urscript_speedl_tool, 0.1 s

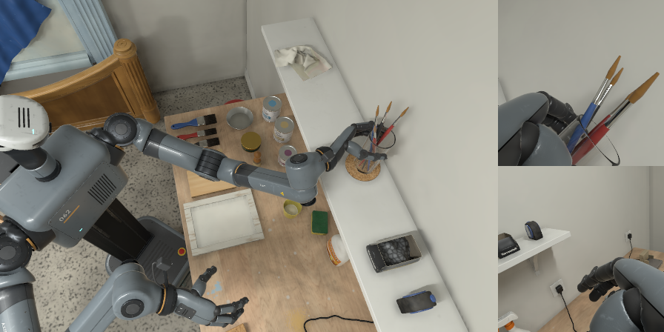R -44 838 99, 55 66 51, 69 -1 -73, 88, tips 17 -5 123, 28 99 125, 6 99 125, -17 99 121. L 346 726 434, 99 6 -15, -16 4 -99, 52, tips 18 -11 124, 27 -79 124, 6 -79 125, -16 -81 121. Camera 2240, 1 89 45, 100 -1 0

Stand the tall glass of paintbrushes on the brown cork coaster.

speedl(in_tool([0.000, 0.000, 0.000, 0.00, 0.00, 0.00]), a=5) # right
rq_move(22) # right
set_thumb([0.000, 0.000, 0.000]) # right
set_index([0.000, 0.000, 0.000]) # right
set_middle([0.000, 0.000, 0.000]) # right
set_ring([0.000, 0.000, 0.000]) # right
speedl(in_tool([0.000, 0.000, 0.000, 0.00, 0.00, 0.00]), a=5) # left
rq_move(119) # left
set_thumb([0.001, 0.032, 0.000]) # left
set_index([0.000, -0.022, 0.001]) # left
set_middle([0.000, -0.021, 0.001]) # left
set_ring([0.000, -0.021, 0.000]) # left
